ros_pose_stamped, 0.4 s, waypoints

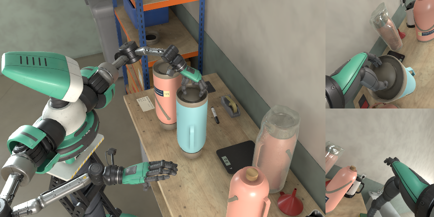R 518 -131 1378, 71 29 -64, 59 24 77, 96, tips 15 -36 106, 21 130 107, 4 130 108, -13 131 105, -30 123 86. L 405 411 1312, 0 0 -100, -96 -26 0, 56, tips 16 -11 124, 23 -82 125, 6 -82 125, -10 -40 66, -21 -39 59. Camera 890 -788 2393, -35 65 -67, 90 44 -4
right_pose: {position: {x: 0.5178, y: -0.1312, z: 1.3784}, orientation: {x: 0.505, y: 0.751, z: 0.354, w: 0.236}}
right_gripper: {position: 0.0960}
right_thumb: {thumb_x: 0.0151, thumb_y: -0.0362, thumb_z: 0.1059}
right_index: {index_x: 0.0208, index_y: 0.1301, index_z: 0.1073}
right_middle: {middle_x: 0.0041, middle_y: 0.1302, middle_z: 0.1078}
right_ring: {ring_x: -0.0125, ring_y: 0.1307, ring_z: 0.1047}
right_little: {little_x: -0.0299, little_y: 0.1228, little_z: 0.0861}
left_pose: {position: {x: 0.4045, y: 0.4106, z: 1.3125}, orientation: {x: -0.795, y: 0.607, z: 0.000, w: 0.001}}
left_gripper: {position: 0.0561}
left_thumb: {thumb_x: 0.0164, thumb_y: -0.0110, thumb_z: 0.1244}
left_index: {index_x: 0.0233, index_y: -0.0821, index_z: 0.1250}
left_middle: {middle_x: 0.0063, middle_y: -0.0820, middle_z: 0.1249}
left_ring: {ring_x: -0.0097, ring_y: -0.0402, ring_z: 0.0662}
left_little: {little_x: -0.0212, little_y: -0.0391, little_z: 0.0595}

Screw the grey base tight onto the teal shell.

right_pose: {position: {x: 0.5196, y: -0.1280, z: 1.3776}, orientation: {x: 0.505, y: 0.751, z: 0.353, w: 0.236}}
right_thumb: {thumb_x: 0.0155, thumb_y: -0.0362, thumb_z: 0.1057}
right_index: {index_x: 0.0217, index_y: 0.1295, index_z: 0.1073}
right_ring: {ring_x: -0.0124, ring_y: 0.1313, ring_z: 0.1041}
right_little: {little_x: -0.0307, little_y: 0.1249, little_z: 0.0828}
left_pose: {position: {x: 0.4052, y: 0.4144, z: 1.3009}, orientation: {x: -0.738, y: 0.675, z: -0.001, w: 0.001}}
left_gripper: {position: 0.0555}
left_thumb: {thumb_x: 0.0101, thumb_y: -0.0132, thumb_z: 0.1244}
left_index: {index_x: 0.0238, index_y: -0.0821, index_z: 0.1251}
left_middle: {middle_x: 0.0070, middle_y: -0.0845, middle_z: 0.1258}
left_ring: {ring_x: -0.0098, ring_y: -0.0398, ring_z: 0.0662}
left_little: {little_x: -0.0207, little_y: -0.0391, little_z: 0.0593}
